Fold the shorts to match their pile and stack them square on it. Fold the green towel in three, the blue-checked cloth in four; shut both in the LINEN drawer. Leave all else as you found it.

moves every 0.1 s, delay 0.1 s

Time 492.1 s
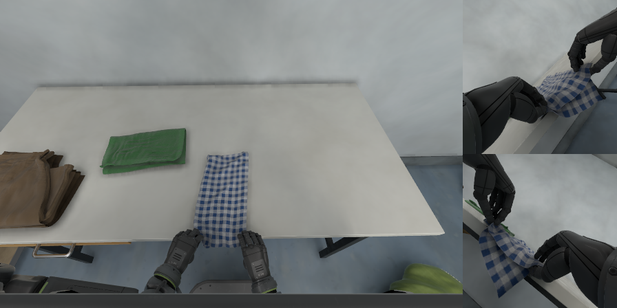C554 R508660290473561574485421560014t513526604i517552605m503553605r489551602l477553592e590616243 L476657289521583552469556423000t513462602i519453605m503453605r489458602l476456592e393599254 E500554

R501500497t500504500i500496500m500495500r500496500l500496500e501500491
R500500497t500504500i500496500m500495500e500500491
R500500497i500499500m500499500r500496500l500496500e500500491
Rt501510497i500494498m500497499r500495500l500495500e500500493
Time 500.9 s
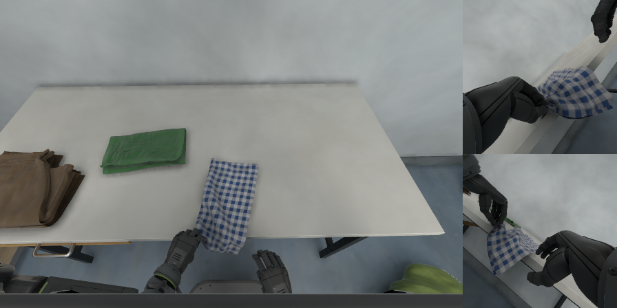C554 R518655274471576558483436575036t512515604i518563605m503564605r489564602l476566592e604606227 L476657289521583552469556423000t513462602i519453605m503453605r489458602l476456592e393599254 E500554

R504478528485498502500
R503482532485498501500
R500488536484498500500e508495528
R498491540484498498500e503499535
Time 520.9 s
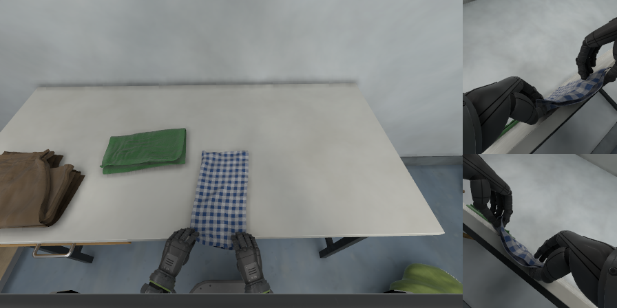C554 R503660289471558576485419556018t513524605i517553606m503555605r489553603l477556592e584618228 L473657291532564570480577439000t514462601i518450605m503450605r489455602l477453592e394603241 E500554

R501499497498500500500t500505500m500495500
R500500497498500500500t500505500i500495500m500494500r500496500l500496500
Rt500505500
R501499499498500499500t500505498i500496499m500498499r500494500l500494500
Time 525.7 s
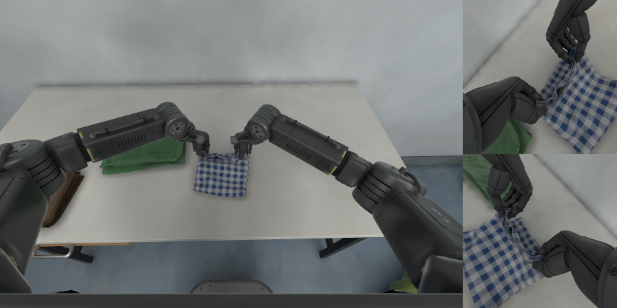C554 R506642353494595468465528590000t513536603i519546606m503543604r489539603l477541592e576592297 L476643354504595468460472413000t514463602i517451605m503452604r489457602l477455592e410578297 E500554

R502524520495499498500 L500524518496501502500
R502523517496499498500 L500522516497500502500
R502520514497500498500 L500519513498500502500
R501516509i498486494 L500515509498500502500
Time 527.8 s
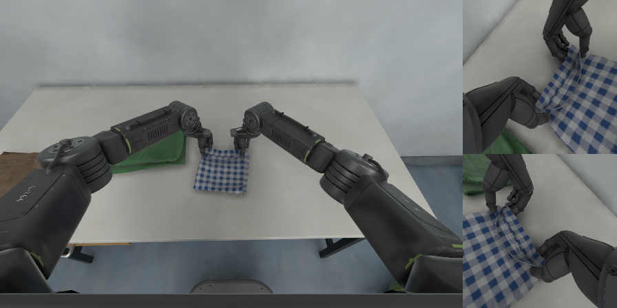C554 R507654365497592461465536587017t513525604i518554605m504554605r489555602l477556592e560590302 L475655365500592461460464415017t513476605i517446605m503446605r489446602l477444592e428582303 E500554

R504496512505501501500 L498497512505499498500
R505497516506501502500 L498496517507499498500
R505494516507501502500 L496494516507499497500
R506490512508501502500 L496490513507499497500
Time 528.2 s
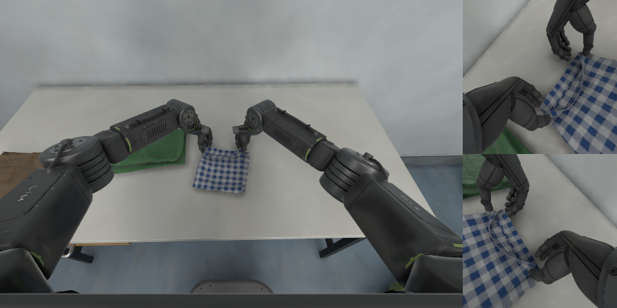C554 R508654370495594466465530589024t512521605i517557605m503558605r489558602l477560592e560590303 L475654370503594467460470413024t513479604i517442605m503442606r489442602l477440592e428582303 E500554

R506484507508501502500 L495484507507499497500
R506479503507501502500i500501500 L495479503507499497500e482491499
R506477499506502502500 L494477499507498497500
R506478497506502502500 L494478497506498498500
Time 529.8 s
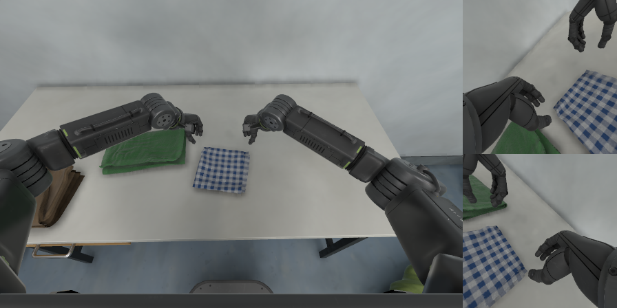C554 R513634366487599489471507595026t512520605i517558605m503559605r489559602l477561592e582589297 L469634366512599488465493406026t512480604i517441605m503441606r489441602l477440592e405575295 E500554

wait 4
R500499498 L500498499
hold
hold
hold
R501498492502501501500t500499500i500501500l500501500 L495498491502499499500t500501500i500499500m500499500r500499500l500499500
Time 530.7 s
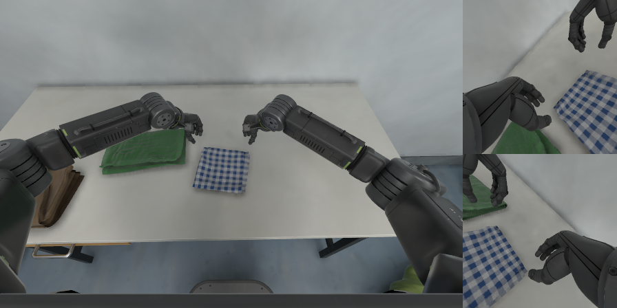C554 R513634365487599489471507595026t512520605i517558605m503559605r489559602l477561592e582589297 L469634366512599488465493406026t512480604i517441605m503441606r489441602l477440592e405575295 E500554

R503496484505502502500t500498500i500503500m500502500r500502500l500502500 L489496483505497498500t500503500i500497500m500498500r500497500l500497500
R506493472508503502500 L482494471508495497500
R507492464509504503500t501497500m500502500r500503500l500502500 L477492463511493496500m500498500
R508492460510505503500i500501500 L475492459512492495500t500503500i500498500m500497500r500498500l500497500
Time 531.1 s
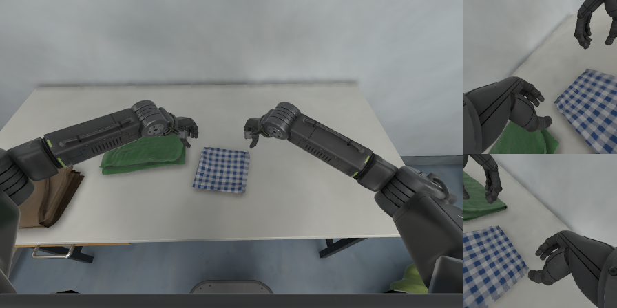C554 R514632359485599495473500596029t512519605i517561605m503561605r489561602l477562592e586591293 L465632360515599495469500405030t512482604i517439605m503439606r489438602l477437592e399575289 E500554

R509494461511505504500t500497500i500502500m500502500r500502500l500502500 L475494459513492495500
R509495463511505503500t500498500m500502500l500502500 L478496461513492495500t500503500i500497500m500497500r500497500l500497500
R510497465511504503500t500498500i500502500m500502500r500502500l500502500 L481498462513492496500
R510499467511504502500e520506472 L485499465513492497500t500503501i500498500m500498500r500497500l500498500
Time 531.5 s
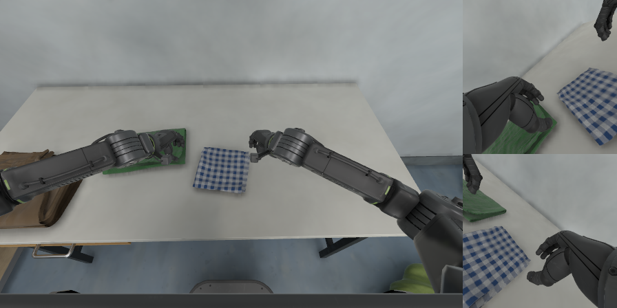C554 R517630347481598510479487597034t513516605i517563605m503563605r489563602l477565592e596595283 L457630347520597513479517404036t512485604i518436606m503436606r489436602l477434592e387576274 E500554

R511500469511503502500i500501500m500501500l500501500 L488500466513492499500i500498500e486502467
R511501470510502501500 L491502468514493501500t500502500
R511502471510501500500t500499500i500501500m500501500l500501500 L492503469514493502500m501499500l500499499
R511504472510501499500 L493505470514493503500
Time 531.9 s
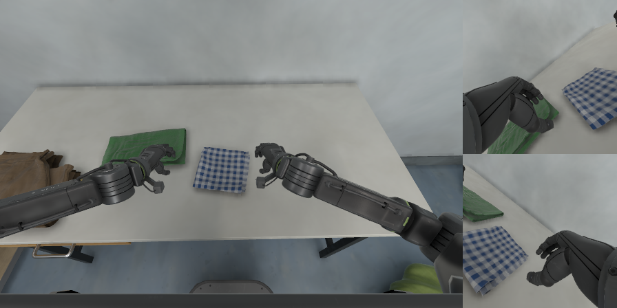C554 R521630337479595523483473595036t513515605i517564605m503564605r489564602l477566592e603597273 L453631336518593531488533406041t512488605i518434606m503434606r489434602l477432592e381577261 E500554

R512504473510501499500m500501500r500501500 L493506471514492503500i500499500m500499500r500499500l500499500
R512505474510501499500 L494508473514493503500l500499500
R513507475510501499500t500499500i500501500l500501500 L495509474514493504500t501501500m500499500l500499500
R513508476510501499500 L496511475514493504500
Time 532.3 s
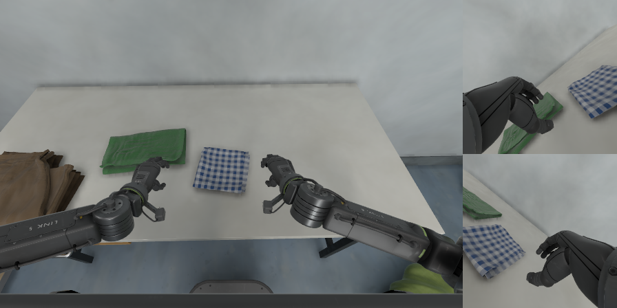C554 R526631328481592535484462591038t513514605i517564605m503565605r489565602l477566592e608598263 L450633327511587547495548412042t512488604i518433605m503433606r489433602l477431592e380581253 E500554

R513509478510501499500m500501500 L497512477514493504500
R512509481510501499500 L497513480513493503500
R510509484508500499500 L498511483511494503500
R508507488506500499500 L500509487509495502500
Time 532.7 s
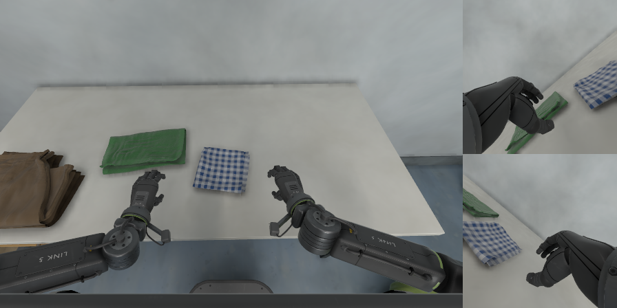C554 R530634322482587546485451586039t512514605i517565605m503566605r489565602l477567592e611598253 L448637320503579561499561421043t513489604i518433605m504433606r489433602l477431592e382586247 E500554

R506506491504500500500 L500507491506497501500
R504503495503500500500 L500505495504498501500
L500502497
hold
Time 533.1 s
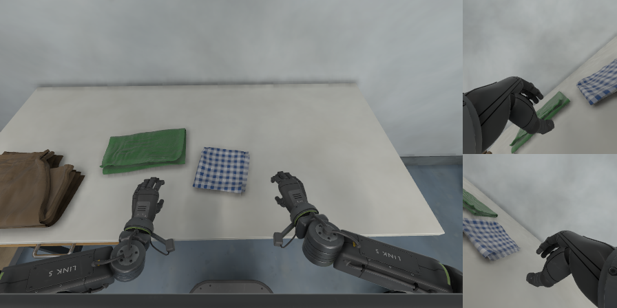C554 R532636319482585550485447583039t512514605i517565605m503566605r489565602l477567592e612597249 L448639317499574567501567426043t513489605i518433605m504433606r489433602l477431592e384591245 E500554

hold
hold
B498504501
B494511501
B490519501
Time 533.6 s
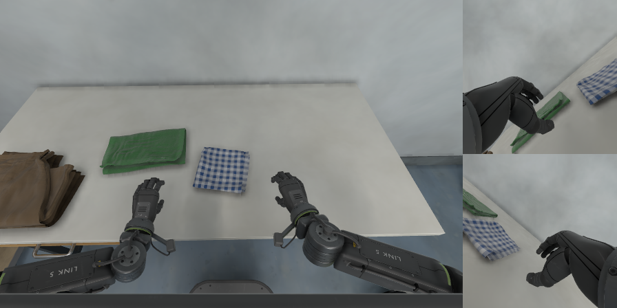C554 R532636319482585550485447583039t512514605i517565605m503566605r489565602l477567592e612597248 L448639317499574567501567426043t513489605i518433605m504433606r489433602l477431592e384591245 E500554

B485526500
B481534501
B478541501
B475546501
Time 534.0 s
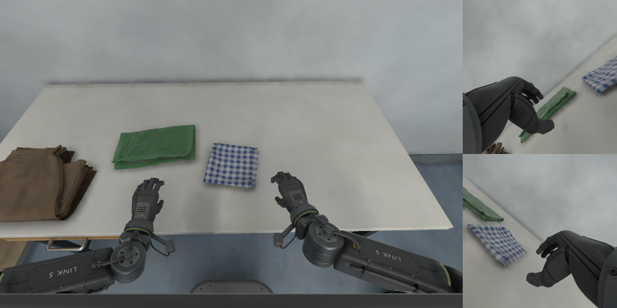C554 R532636319482584550485447583039t512514605i517565605m503566605r489565602l477567592e612597248 L448639317499574567501567426043t513489605i518433605m504433606r489433602l477431592e384591244 E500554

B472551501
B470555501
B468559501
B467561501
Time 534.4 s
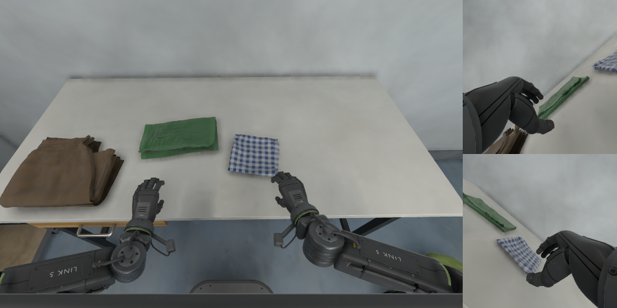C554 R532636319482584550485447583039t512514605i517565605m503566605r489565602l477567592e612597248 L448639317499574567501567426043t513489605i518433605m504433606r489433602l477431592e384591245 E500554

B466562502
B466562502
B466562501
B467560501
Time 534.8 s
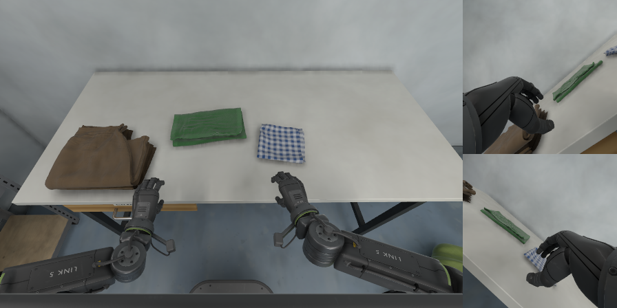C554 R532636319482585550484447583039t512514605i517565605m503566605r489565602l477567592e613597249 L448639317499574567501567426043t513489605i518433605m504433606r489433602l477431592e385591245 E500554

B469557501
B471553501
B473548501
B476543501
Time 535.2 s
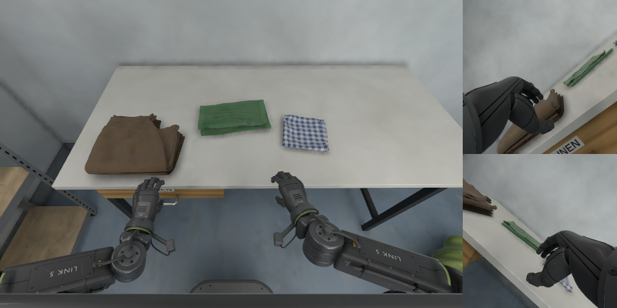C554 R532636320482584550484447583039t512514605i517565605m503566605r489565602l477567592e610597247 L449639317499574567501567426043t513489605i518433605m504433606r489433602l477431592e382591244 E500554

B480537501
B484530501
B488522501
B492514500
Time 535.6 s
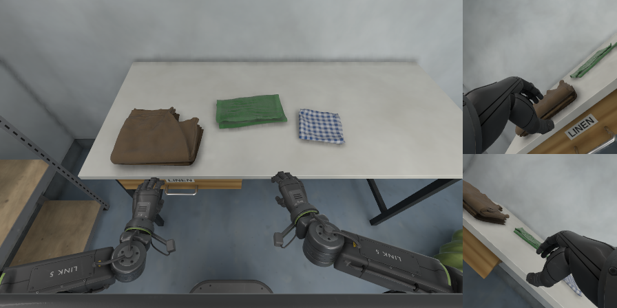C554 R533636320482584551484447583039t512514605i517565605m503566605r489565602l477567592e614597249 L449639317499574567501567426043t513489605i518433605m504433606r489433602l477431592e386591246 E500554

B497507500
hold
hold
hold
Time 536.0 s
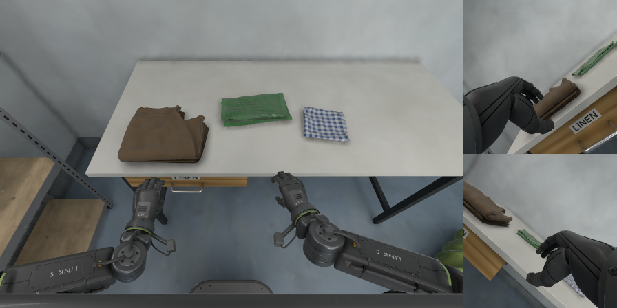C554 R532636320482584551485447583039t512514605i517565605m503566605r489565602l477567592e613597249 L449639317499574567501567426043t513489605i518433605m504433606r489433602l477431592e385591245 E500554

hold
hold
R500501499 L500501499
R500507499e500507500 L500506499e500507500
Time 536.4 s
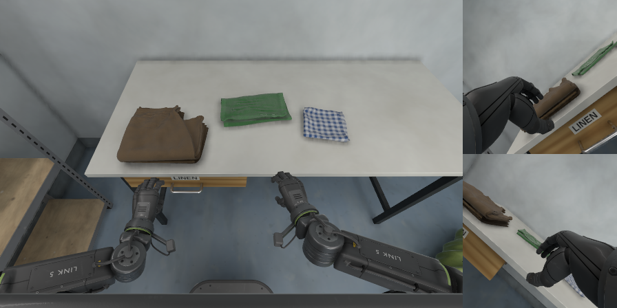C554 R532636319482584550485447583039t512514605i517565605m503566605r489565602l477567592e612597249 L448639317499574567501567426043t513489605i518433605m504433606r489433602l477431592e385591245 E500554

R500515499e500516500 L500515499e500516500
R500524499e500524500 L500524499e500524500
R500530499e499528499 L500530499e501528500
R500531499e499528499 L500531499e502529500
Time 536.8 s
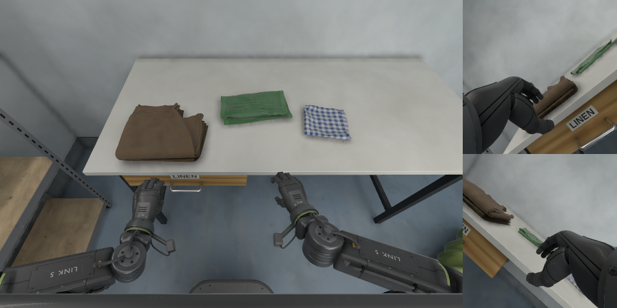C554 R532637319482585550485447583039t512514605i517565605m503566605r489565602l477567592e612597249 L448639317499574567501567426043t513489605i518433605m504433606r489433602l477431592e385591245 E500554

R500528499e499527499 L500529499e501528500
R500526499e500526500 L500526499e500526500
R500521499e501524501 L500521499e499524500
R500514499e502518501 L500513499e498518500
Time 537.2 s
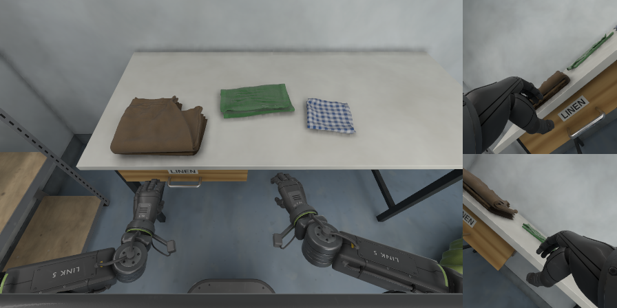C554 R532638319482584550485447583039t512514605i517565605m503566605r489565602l477567592e612598248 L448641317499574567501567426043t513489605i518433605m504433606r489433602l477431592e385592245 E500554

hold
hold
hold
hold
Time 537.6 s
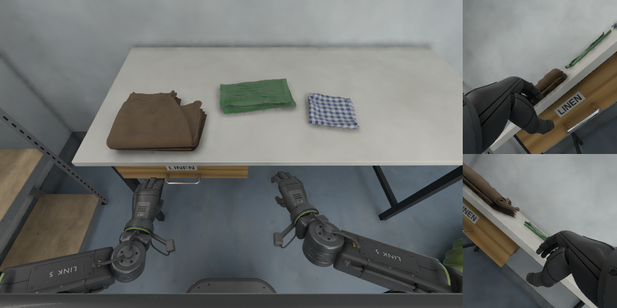C554 R532636319482584550485447583039t512514605i517565605m503566605r489565602l477567592e612597249 L448639317499574567501567426043t513489605i518433605m504433606r489433602l477431592e385591245 E500554

hold
E511496
E532488
E553479
E558477
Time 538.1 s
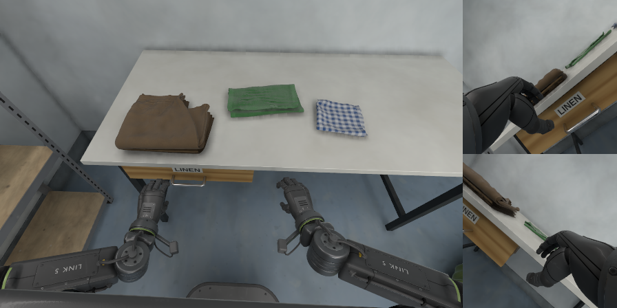C552 R538637317486585551490447584039t512514605i517565605m503566605r489565602l477567592e613598240 L454640320504574567496567426043t513489605i518433605m504433606r489433602l477431592e386591253 E504553

E542483
hold
hold
hold
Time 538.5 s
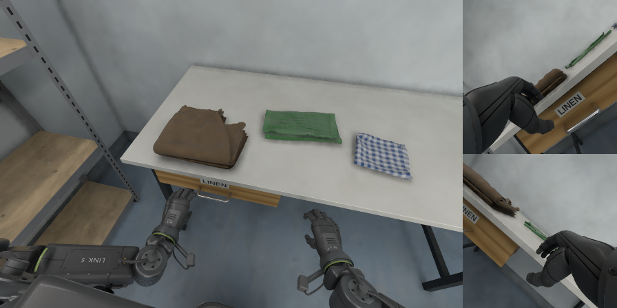C548 R552638308495585553505447585039t512514605i517565605m503566605r489565602l477567592e613599220 L470641326515574565483567428043t513489605i518433605m504433606r489433602l477431592e391593271 E514549

hold
R500499499
hold
L501500499
L503504501501500500500
L507509502502500500500t500499500
L511517505503500499500
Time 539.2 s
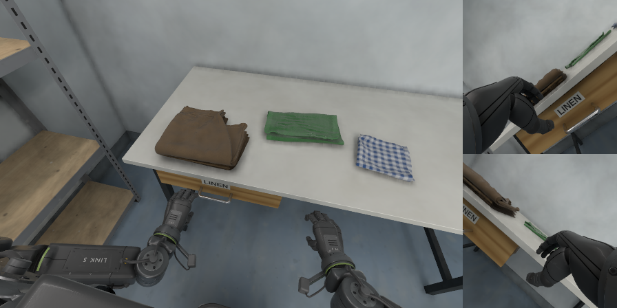C548 R552638307495585553506447585039t512514605i517565605m503566605r489565602l477567592e613599219 L471641326516574565483567428043t513489605i518433605m504433606r489433602l477431592e391593272 E514549

L514522507504500499500i500501500m500501500r500501500l500501500
L515525509504500499500
L515525511505500499500t500499500l500501500
L513525512505500498500
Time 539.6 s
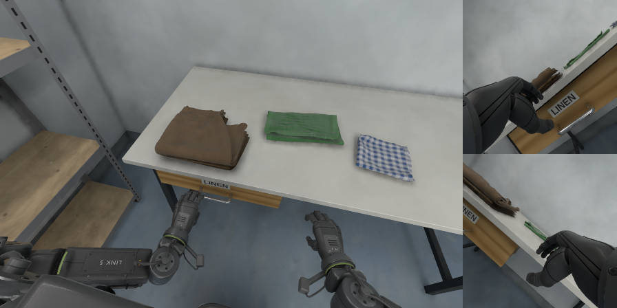C548 R552638307495585553506447585039t512514605i517565605m503566605r489565602l477567592e613599219 L475648329516571568483570431042t513488605i518434606m504433606r489433602l477431592e397600272 E514549

L511525513504500498500m500501500r500501500l500501500
L509525514503500499500t500495499i500503499m500502499
L509525516t500498500i500502500r500502500l500502500
L508524517t500495500i500503500m500502500e520512509
